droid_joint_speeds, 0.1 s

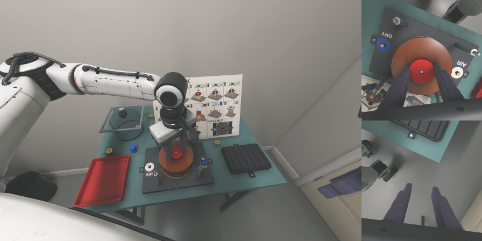R joints 65 74 -47 127 96 -109 14, 339 -329 1032, 0 0 -100, 60 -80 0, 42. L joints 95 33 -93 118 93 -87 -43, 369 96 970, 0 0 -100, -79 62 0, 50. Torso joints 395. Base. Head 15 45. Camera 149 20 1366, 69 18 -71, 25 -97 0

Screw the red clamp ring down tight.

[0.00, 0.00, 0.00, 0.00, 0.00, 0.00, 0.00, 0.67, -0.03, 0.00, 0.03, 0.00, -0.01, -0.02, -0.76, 0.71, 0.000, 0.000, 0.000, 0.00, 0.00, 0.00]
